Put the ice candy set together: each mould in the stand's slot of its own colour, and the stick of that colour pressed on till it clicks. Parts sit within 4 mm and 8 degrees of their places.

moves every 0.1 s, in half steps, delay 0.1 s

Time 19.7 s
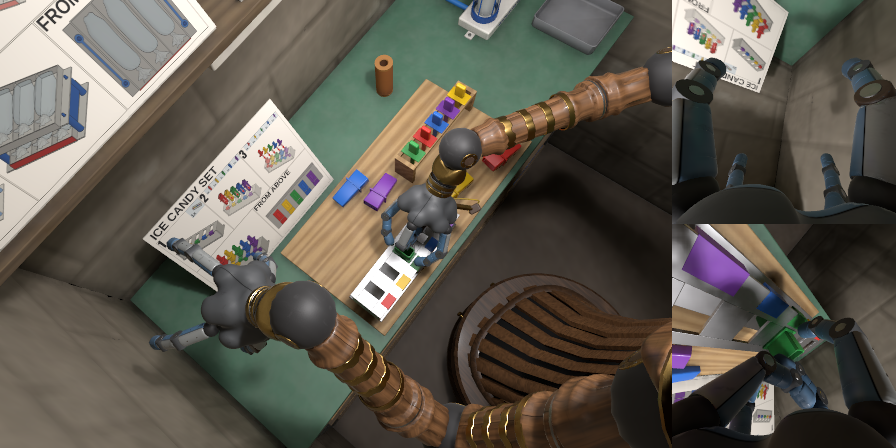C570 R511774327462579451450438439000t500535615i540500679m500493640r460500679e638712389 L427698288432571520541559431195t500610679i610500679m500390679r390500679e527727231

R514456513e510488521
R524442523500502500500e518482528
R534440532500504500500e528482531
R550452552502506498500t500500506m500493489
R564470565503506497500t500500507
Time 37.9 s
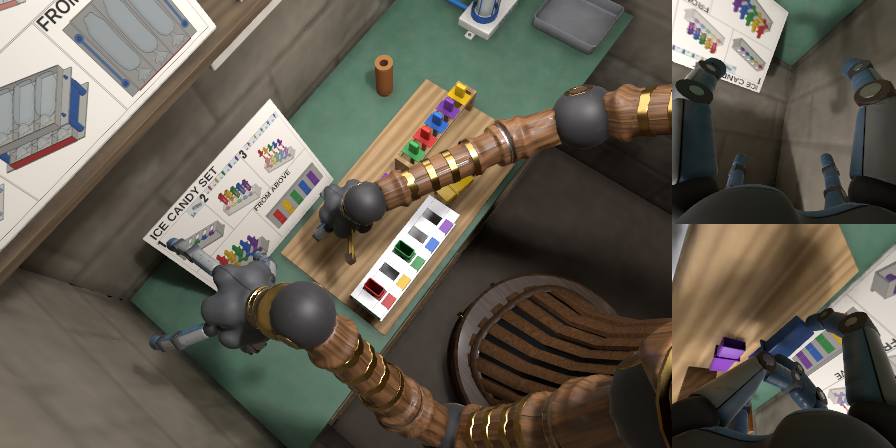C570 R470780349472592527434461564000t500535615i555500680m500493639r446498679e588700361 L427698288432571520541559431195t500610679i610500679m500390679r390500679e527727231

R490538451e472490461
R493540466
R498534481
R502528490
R505522497
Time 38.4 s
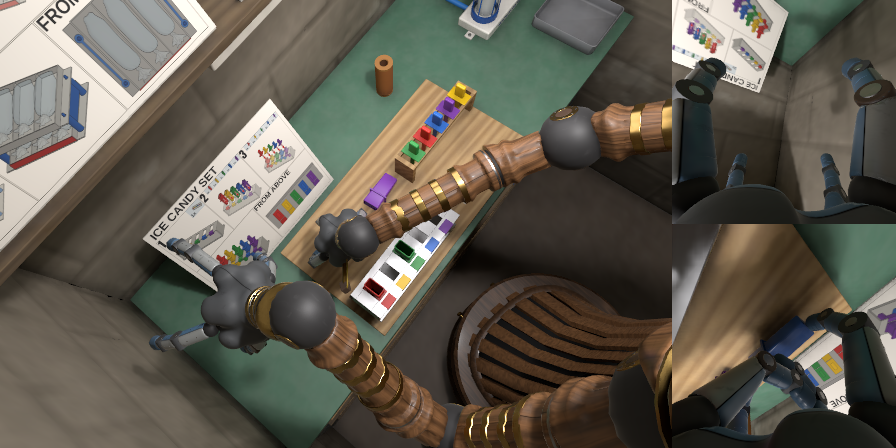C570 R468791339472592528434461564000t500535615i555500680m500493639r446498679e583699352 L427698288432571520541559431195t500610679i610500679m500390679r390500679e527727231

R504516501
R502508500
R502504500
hold
R504500499
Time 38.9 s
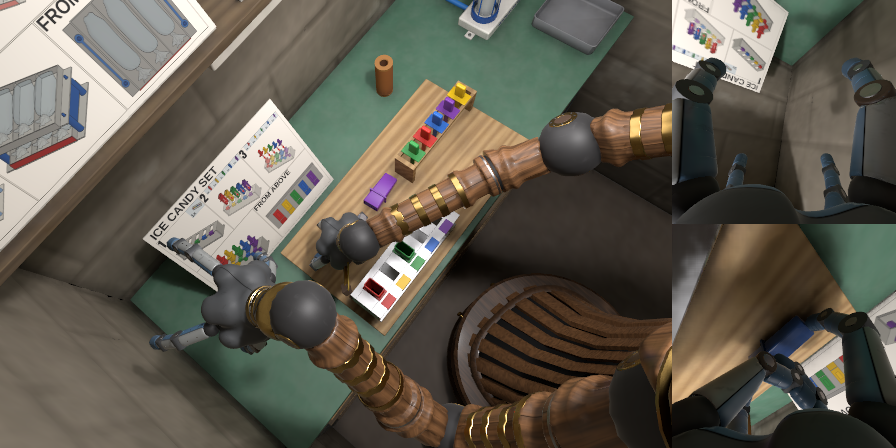C570 R468794339472592527434461564000t500535615i555500680m500493640r446498679e583700351 L427697288432571520541559431195t500610679i610500679m500390679r390500679e527727231

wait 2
Ri513500500r487500500
Ri514500501r486500501
Ri516500501r484500501
Ri511500500r486500500
Ri503500499r494501499
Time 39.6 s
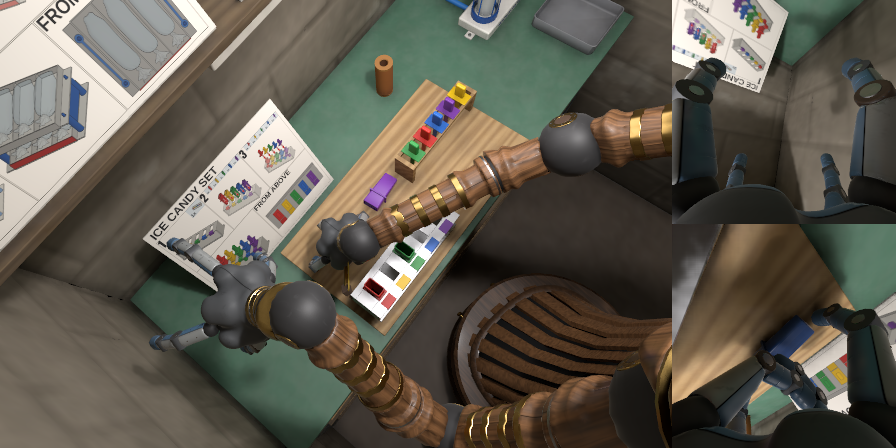C570 R468795339472592527434461564000t500535615i567500681m500493639r434499680e583700351 L427698288432571520541559431195t500610679i610500679m500390679r390500679e527727231

Rt500499505r499501499
Ri498500499r502501499
Ri499500499
Rt500499506r501500500
hold
Rt500500507
hold
R504494501
R507474497
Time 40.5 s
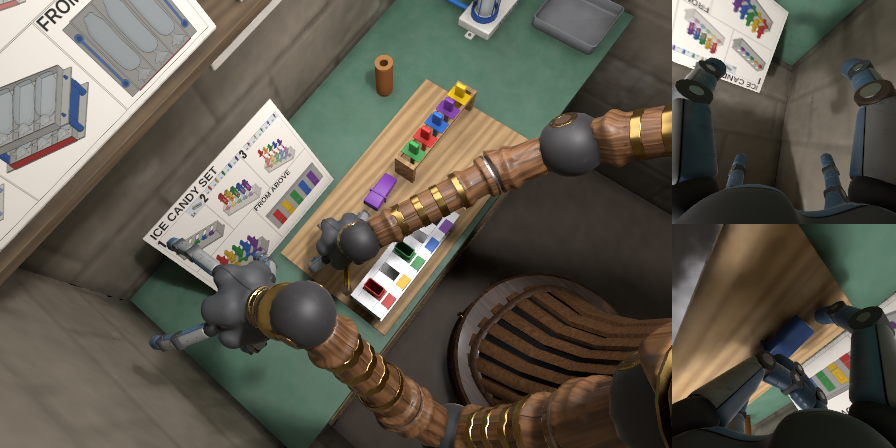C570 R468794339472592527434461564000t500535615i569500679m500492638r430500679e583700351 L427698288432571520541559431195t500610679i610500679m500390679r390500679e527727231

R509456494498498500500
R509462498497488497500
R508478502497474497500
R509488508495468497500
R510490510493464496500e516498538
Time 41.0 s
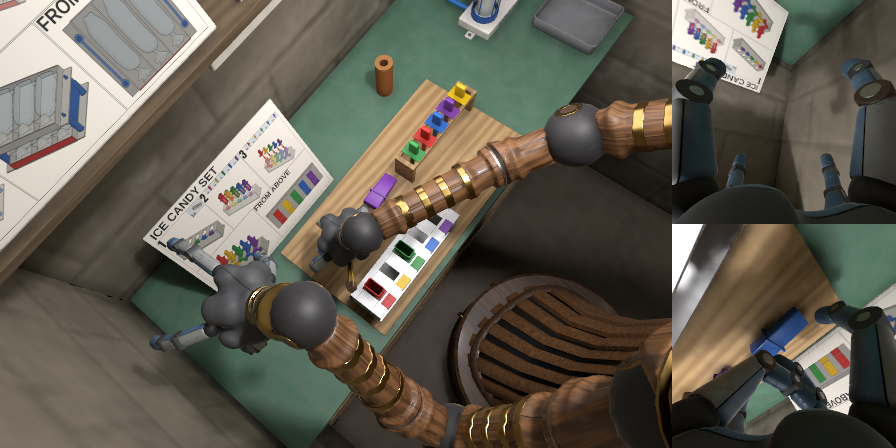C570 R469787338470593521425463555000t500535615i569500679m500492638r430500679e588701359 L427698288432571520541559431195t500610679i610500679m500390679r390500679e527727231

R510490510494462499500e516496538
R510490510494462499500e519498535
R512492511494464501500e520500533
R512490511493464503500
R512492511495462503500
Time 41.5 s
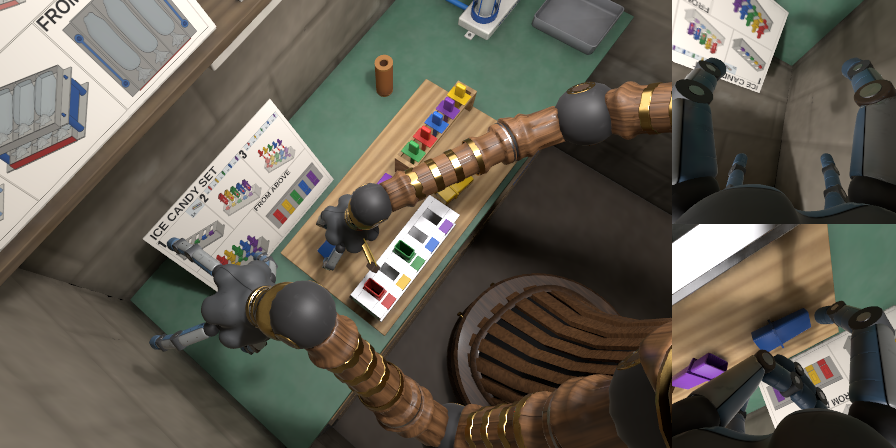C570 R471785340466594506411466531000t500536614i569500679m500492637r430500679e593702367 L427698288432571520541559431195t500610679i610500679m500390679r390500679e527727231

R510492512495462503500
R510492512495464505500
R510492512496464507500
R512494511496464509500
R512494513496464509500e517494526
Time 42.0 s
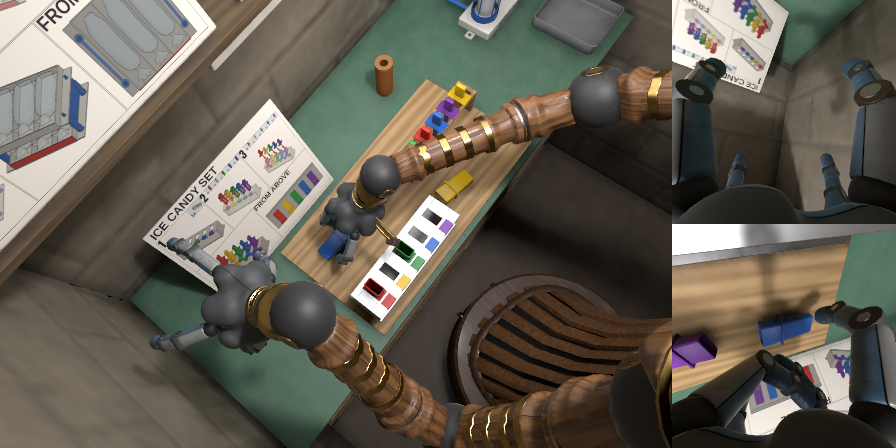C570 R473783343463592490407463499000t500535614i569500679m500492638r430500679e600702375 L427698288432571520541559431195t500610679i610500679m500390679r390500679e527727231

R512494513496464509500e515492526
R512494513496464511500e514496521
R512496511497464514500e515498517
R512496513497466514500
R512496513497466516500
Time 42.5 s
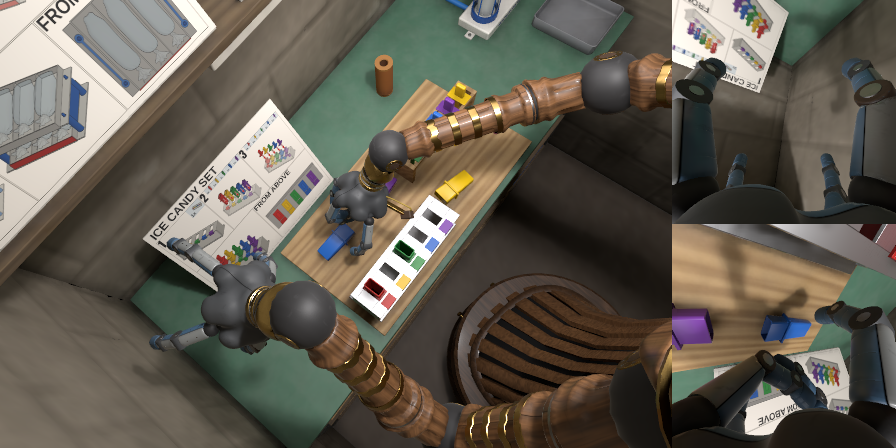C570 R475782346459588474417453469000t500535615i569500679m499492638r430500679e606702382 L427698288432571520541559431195t500610679i610500679m500390679r390500679e527727231

R512496513498466518500
R512498511499468516500
R508500510499474514500
R505502505499480512500
R505502503498486510500
